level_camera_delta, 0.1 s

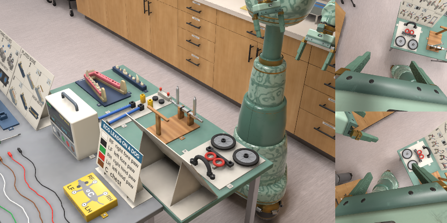R 421 671 1573, 19 90 -40, -91 0 -42, 110. L 556 738 1420, -34 90 -29, -64 0 77, 110. Base. Camera 1202, -1 56 83, 100 2 0

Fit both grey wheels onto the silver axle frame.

R500500500 L500500500 B527482497
